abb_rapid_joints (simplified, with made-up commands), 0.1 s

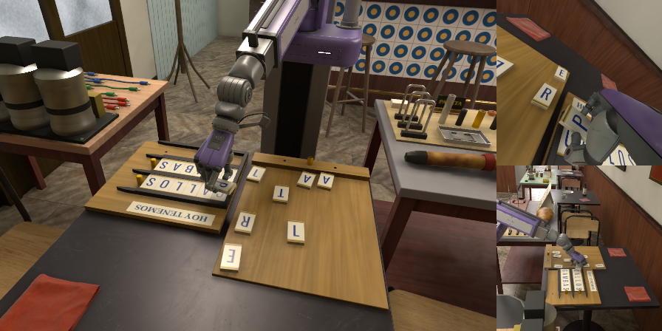R joints 7 69 45 0 -32 1, 650 -61 56, 0 1 -100, 99 -14 0, 14, tips 17 24 104, 17 73 105, 6 33 76, -8 29 69, -17 31 61. Torso joints 683. Base. Camera 1223 161 545, -80 -21 -57, -28 96 3
MoveAbsJ [7.3,69.2,44.7,-0.2,-32.0,1.3], v10, fine, tool0;
g_MoveTo 14.3;
Set_thumb [17.1,24.0,104.0];
Set_index [17.3,73.1,105.1];
Set_middle [6.5,33.5,75.6];
Set_ring [-8.1,29.3,68.8];
Set_little [-17.1,30.8,60.9];
Set_torso [682.8];
Set_base [0.0,0.0,0.0];

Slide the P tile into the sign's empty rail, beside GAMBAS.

MoveAbsJ [9.1,68.8,36.2,-11.0,-32.7,16.8], v500, fine, tool0;
g_MoveTo 10.0;
Set_thumb [17.2,26.5,103.3];
Set_index [17.7,70.3,104.4];
Set_ring [-8.4,28.9,68.1];
Set_little [-16.5,31.0,61.6];
Set_base [0.0,-0.2,0.0];
